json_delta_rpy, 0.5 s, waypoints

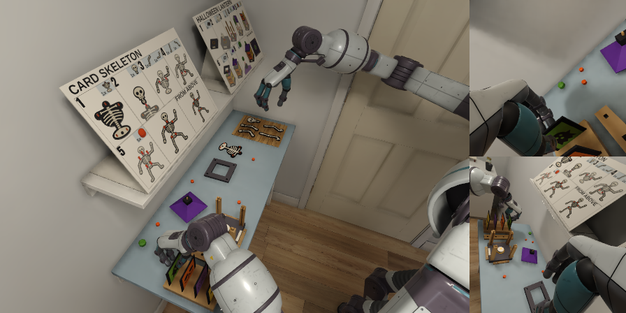R 728 88 422, -1 0 -100, 28 96 0, 45, tips 21 25 153, 30 90 155, 6 91 154. L 561 661 120, -10 19 -98, -88 -48 0, 13, tips 22 -41 153, 34 -74 154, 9 -75 154. Base. Camera 161 769 958, 55 -48 -69, -63 -77 3

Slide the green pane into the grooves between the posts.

{"right": {"position": {"x": 0.0, "y": -0.1, "z": 0.0}, "grip": 0.38, "thumb": {"thumb_x": 0.0, "thumb_y": 0.1, "thumb_z": 0.0}, "middle": {"middle_x": 0.0, "middle_y": -0.2, "middle_z": 0.0}}, "left": {"position": {"x": 0.0, "y": -0.1, "z": -0.4}, "rotation": {"roll": 0.1, "pitch": -0.1, "yaw": 0.0}, "grip": 0.02, "thumb": {"thumb_x": -0.4, "thumb_y": -5.4, "thumb_z": 0.0}, "index": {"index_x": 0.0, "index_y": 5.1, "index_z": 0.1}, "middle": {"middle_x": 0.0, "middle_y": 6.3, "middle_z": 0.1}}, "base": {"forward": 0.1, "left": 0.1, "turn_left": 0.0}}
